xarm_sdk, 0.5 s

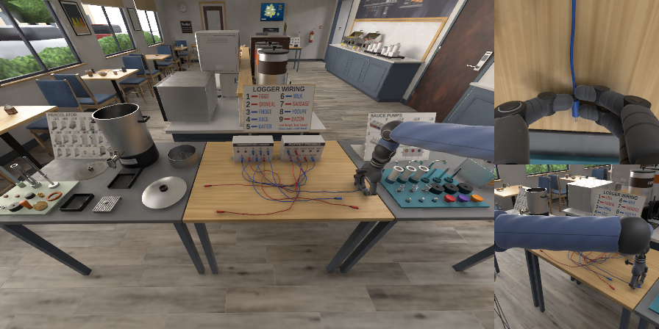R 770 -623 4, 0 -4 -100, 100 1 0, 3, tips 0 -16 158, 15 6 160, -15 13 160. Base. Camera 142 -9 710, 77 1 -64, 0 -100 -1
arm.set_servo_cartesian([769.9, -623.5, 4.5, 179.7, 2.1, 90.8])
arm.set_gripper_position(18)
arm.move_thumb(0.0, -16.0, 157.9)
arm.move_index(15.2, 6.4, 160.0)
arm.move_middle(-15.2, 13.2, 159.7)
base.move(0.0, 0.0, 0.0)

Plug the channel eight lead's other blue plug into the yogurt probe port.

arm.set_servo_cartesian([771.9, -620.5, 26.6, 179.8, 2.0, 91.4])
arm.set_gripper_position(0)
arm.move_thumb(0.0, -13.0, 156.5)
arm.move_index(15.2, 4.7, 158.6)
arm.move_middle(-15.2, 10.4, 158.3)
